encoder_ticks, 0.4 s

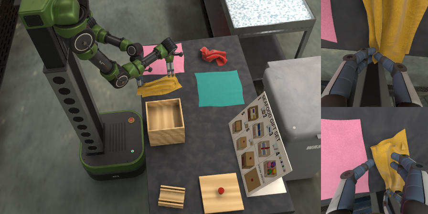R joints -34 14 80 25 -77 121, 470 72 52, 0 -17 -98, 0 -98 17, 37, tips 0 -9 146, 12 45 147, -12 45 147. L joints -35 -21 109 34 -67 118, 281 13 21, 0 1 -100, 1 -100 -1, 0, tips 0 7 146, 12 -5 147, -12 -6 148. Torso joints 717. Base. Camera 404 -1271 1566, -1 58 -81, 99 -8 -7
1662,2203,2954,2336,1175,3429,37,0,-9,146,12,45,147,-12,45,147,1650,1811,3287,2439,1289,3385,0,0,7,146,12,-5,147,-12,-6,148,717,0,0,2048

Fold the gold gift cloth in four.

1683,2194,2919,2385,1219,3374,36,0,-10,146,12,45,147,-12,44,147,1650,1811,3287,2439,1289,3385,0,0,-4,141,12,3,143,-12,5,144,717,0,0,2048
